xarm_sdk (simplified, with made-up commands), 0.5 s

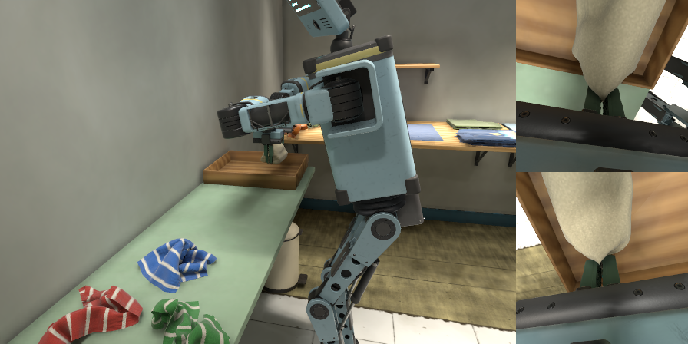R 330 -297 118, 1 6 -100, 100 0 1, 4. L 332 -114 119, 0 -5 -100, -100 0 0, 5. Base. Camera -34 1256 548, 27 -91 -32, -96 -28 -3
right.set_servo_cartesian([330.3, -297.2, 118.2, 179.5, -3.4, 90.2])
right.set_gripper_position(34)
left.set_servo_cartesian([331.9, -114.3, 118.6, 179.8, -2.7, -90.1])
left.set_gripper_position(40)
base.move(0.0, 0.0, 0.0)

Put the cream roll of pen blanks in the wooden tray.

right.set_servo_cartesian([330.5, -297.2, 118.5, 179.5, -3.4, 90.1])
right.set_gripper_position(0)
left.set_servo_cartesian([331.8, -114.0, 119.2, 179.8, -2.7, -90.1])
left.set_gripper_position(0)
base.move(0.2, -11.3, 0.0)
